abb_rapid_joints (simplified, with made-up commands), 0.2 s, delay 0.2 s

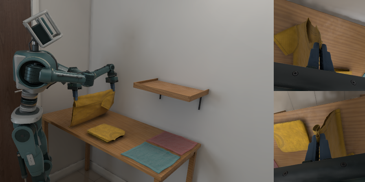R joints 82 -13 -93 96 -101 100 -109, 284 120 243, 10 -14 -99, -61 77 -17, 4. L joints 65 2 42 52 -29 -101 6, 619 396 244, 18 -8 -98, 62 -76 17, 4. Torso joints 500. Base. Camera 236 -1571 754, 29 93 -24, 96 -27 8
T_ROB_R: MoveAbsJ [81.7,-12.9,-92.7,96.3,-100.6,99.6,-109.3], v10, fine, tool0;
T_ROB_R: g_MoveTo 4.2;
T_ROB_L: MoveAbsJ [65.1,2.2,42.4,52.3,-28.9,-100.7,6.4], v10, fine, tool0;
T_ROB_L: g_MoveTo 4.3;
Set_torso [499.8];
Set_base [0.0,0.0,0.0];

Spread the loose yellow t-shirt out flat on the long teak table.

T_ROB_R: MoveAbsJ [87.5,-14.6,-93.7,96.0,-96.3,99.7,-109.4], v150, fine, tool0;
T_ROB_R: g_MoveTo 2.1;
T_ROB_L: MoveAbsJ [65.7,2.7,44.0,56.2,-27.7,-103.9,5.7], v80, fine, tool0;
T_ROB_L: g_MoveTo 2.4;
Set_torso [498.8];
Set_base [0.1,0.0,0.0];
